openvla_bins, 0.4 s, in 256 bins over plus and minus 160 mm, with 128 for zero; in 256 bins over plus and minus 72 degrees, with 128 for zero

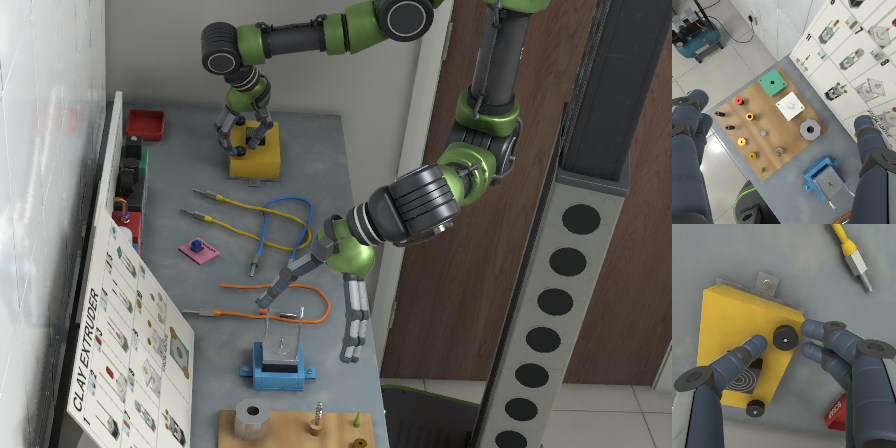R -188 -159 2177, -16 79 59, -86 18 -48, 30, tips 0 -24 145, 12 23 146, -12 23 146. L -38 136 1469, -43 89 12, -79 -44 43, 126, tips 0 75 145, 12 -74 147, -12 -74 147. Base. Camera 1281, 12 -79 -60

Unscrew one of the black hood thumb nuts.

128 128 127 118 196 180 61 128 128 128 128 128 128 128 128 128 128 128 128 128 128 128 255 128 128 128 128 128 128 128 128 128 128 128 128
